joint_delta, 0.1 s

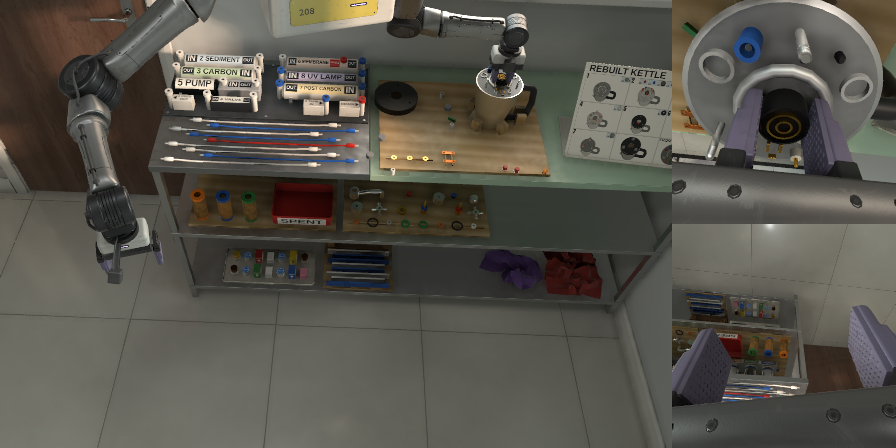R joints 33 62 -36 82 67 -87 8, 490 -539 364, 0 0 -100, 0 -100 0, 94. L joints -32 2 72 99 31 -90 95, -47 590 193, -1 1 -100, 29 96 0, 34. Torso joints 693. Base. Camera 1278 -337 1456, -57 17 -80, 26 97 2

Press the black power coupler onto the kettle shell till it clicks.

L500501501499500500500494 B500500500
